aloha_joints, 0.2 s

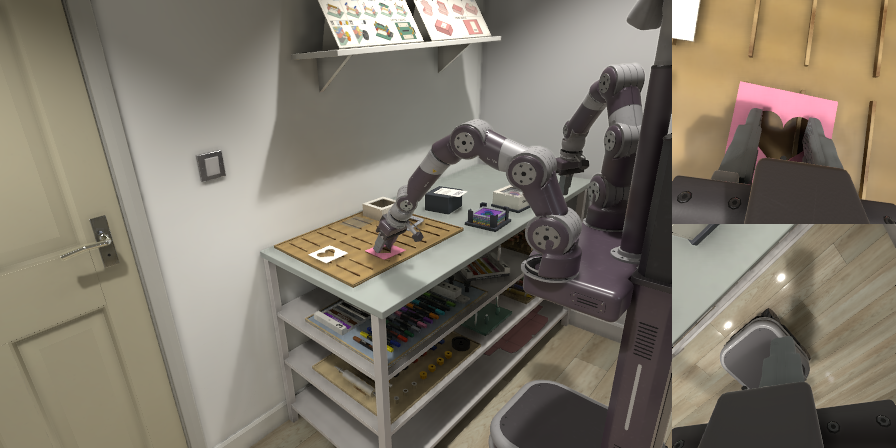R joints 43 -12 26 121 3 39 -16, 270 -372 914, 9 -5 -99, -48 -88 0, 0. L joints 8 23 32 86 31 10 -40, 580 246 828, 51 -1 -86, -4 -100 -1, 41. Torso joints 581. Base. Camera -349 1191 1445, 72 -58 -37, -65 -75 -8
[0.147, 0.410, 0.559, 1.497, 0.547, 0.170, -0.702, 0.44, 0.743, -0.204, 0.454, 2.111, 0.048, 0.681, -0.277, 0.00, 0.581, 0.000, 0.000, 0.000]

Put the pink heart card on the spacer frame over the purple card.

[0.148, 0.409, 0.561, 1.496, 0.547, 0.169, -0.704, 0.46, 0.742, -0.205, 0.454, 2.111, 0.048, 0.681, -0.276, 0.00, 0.581, 0.000, 0.000, 0.000]
